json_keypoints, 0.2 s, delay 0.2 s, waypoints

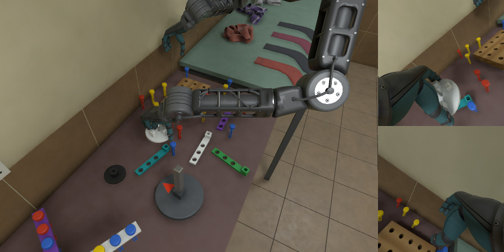R 282 -210 248, 0 1 -100, 57 -82 0, 60, tips 15 9 124, 21 84 125, 4 84 125, -12 85 122. L 503 142 179, 0 0 -100, -45 89 0, 89, tips 15 4 124, 24 -101 126, 6 -100 126, -10 -42 56. Base. Camera 668 667 797, -32 -59 -74, -89 46 2
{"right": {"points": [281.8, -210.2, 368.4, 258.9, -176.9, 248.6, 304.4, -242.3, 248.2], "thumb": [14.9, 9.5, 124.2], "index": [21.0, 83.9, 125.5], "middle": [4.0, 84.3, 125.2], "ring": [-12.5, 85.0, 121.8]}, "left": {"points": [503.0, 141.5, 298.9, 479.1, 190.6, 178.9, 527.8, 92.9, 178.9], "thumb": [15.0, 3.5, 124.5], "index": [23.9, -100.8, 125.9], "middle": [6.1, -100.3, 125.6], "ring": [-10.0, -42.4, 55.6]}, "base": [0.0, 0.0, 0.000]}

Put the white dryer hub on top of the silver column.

{"right": {"points": [281.8, -210.1, 367.7, 259.0, -176.9, 247.8, 304.5, -242.4, 247.5], "thumb": [15.5, 9.1, 124.3], "index": [21.0, 83.8, 125.4], "middle": [4.0, 85.3, 124.4], "ring": [-12.5, 84.8, 121.8]}, "left": {"points": [505.1, 191.9, 331.3, 485.9, 234.8, 211.1, 524.4, 148.0, 211.5], "thumb": [15.6, -10.9, 126.1], "index": [22.8, -92.7, 127.9], "middle": [6.0, -95.7, 125.9], "ring": [-9.9, -42.0, 56.3]}, "base": [0.0, -0.1, 0.000]}
